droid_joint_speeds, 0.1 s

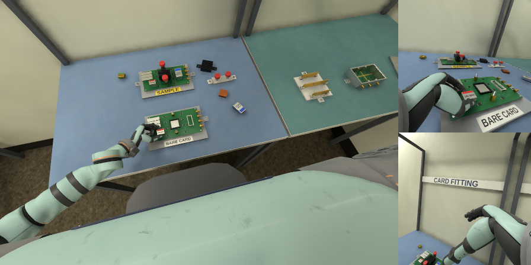R joints 12 81 25 122 -93 59 -156, 413 -279 472, 23 70 -67, 93 6 37, 81, tips 13 -10 103, 18 89 104, 3 90 105. L joints 11 45 -53 111 12 -21 100, 349 62 24, 0 -81 -59, -100 1 -1, 4, tips 17 -30 102, 15 -57 104, 5 -38 53. Torso joints 305. Base. Head -14 63. Camera 79 -16 610, 38 -11 -92, -24 -97 1

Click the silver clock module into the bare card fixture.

[-0.02, -0.01, 0.02, 0.01, 0.00, 0.00, 0.00, 0.00, 0.000, 0.000, 0.000, 0.000, 0.000, 0.000, 0.000, 0.000, 0.000, 0.02, 0.06, 0.03, 0.16, 0.09, -0.14, 0.04, 1.00, 0.000, 0.000, 0.000, 0.000, 0.000, 0.000, 0.000, 0.000, 0.000, 0.001, 0.000, 0.000, 0.00, 0.00, 0.00]
